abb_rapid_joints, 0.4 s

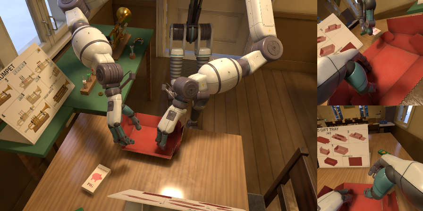R joints 51 62 -57 98 47 -36 80, 727 -341 869, 16 54 -83, 90 -41 -10, 50, tips 21 23 153, 30 93 154, 6 93 155. L joints 61 10 -76 81 23 -58 42, 673 -205 762, 0 0 -100, -86 52 0, 50, tips 21 -23 153, 30 -93 155, 6 -94 154. Torso joints 536. Camera 1324 -274 1591, -72 4 -69, 4 100 1
T_ROB_R: MoveAbsJ [51.5,62.4,-57.4,97.5,47.2,-36.2,79.6], vmax, fine, tool0;
T_ROB_R: g_MoveTo 50.0;
T_ROB_R: Set_thumb [21.3,22.7,153.5];
T_ROB_R: Set_index [30.1,93.1,154.1];
T_ROB_R: Set_middle [6.0,93.0,155.2];
T_ROB_L: MoveAbsJ [60.9,10.5,-75.7,81.2,23.3,-58.2,42.5], vmax, fine, tool0;
T_ROB_L: g_MoveTo 50.3;
T_ROB_L: Set_thumb [21.3,-22.7,153.3];
T_ROB_L: Set_index [29.7,-93.0,154.6];
T_ROB_L: Set_middle [6.1,-93.7,154.2];
Set_torso [535.6];

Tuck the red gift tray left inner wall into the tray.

T_ROB_R: MoveAbsJ [46.6,56.0,-56.8,91.9,28.5,-28.2,79.7], vmax, fine, tool0;
T_ROB_R: g_MoveTo 50.4;
T_ROB_R: Set_thumb [21.3,22.8,153.5];
T_ROB_R: Set_middle [5.9,93.6,155.3];
T_ROB_L: MoveAbsJ [60.2,10.3,-76.0,80.3,22.4,-57.5,42.9], vmax, fine, tool0;
T_ROB_L: g_MoveTo 52.0;
T_ROB_L: Set_thumb [23.3,-21.6,153.3];
T_ROB_L: Set_index [29.8,-95.7,154.9];
T_ROB_L: Set_middle [6.0,-94.1,154.0];
